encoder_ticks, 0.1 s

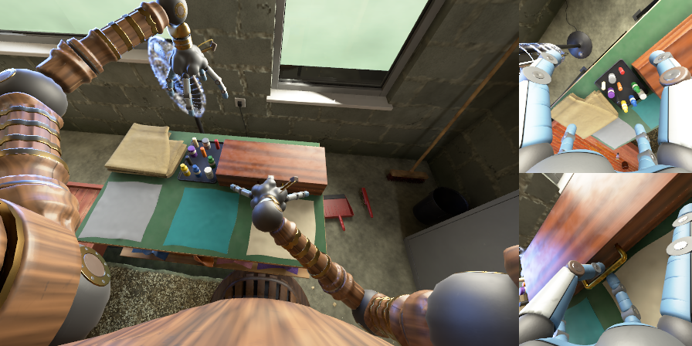R joints -85 -14 31 135 152 97 48, 479 -10 915, 67 -3 -74, -74 3 -67, 11, tips 0 -15 179, 144 0 160, 0 16 179, -146 0 157. L joints 43 86 -82 81 85 -97 128, 787 300 1120, 0 0 -100, 0 -100 0, 195, tips 0 110 179, 110 0 179, 0 -110 179, -110 0 179. Torso joints 402. Camera 103 5 1632, 53 4 -85, 7 -100 0
1086,1886,2396,3587,3776,3156,2600,11,0,-15,179,144,0,160,0,16,179,-146,0,157,2539,3029,1114,2973,3016,941,3500,195,0,110,179,110,0,179,0,-110,179,-110,0,179,402

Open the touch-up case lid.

1086,1886,2396,3587,3776,3156,2600,3,0,-11,179,146,0,157,0,11,179,-146,0,158,2539,3029,1114,2973,3016,941,3500,195,0,110,179,110,0,179,0,-110,179,-110,0,179,402
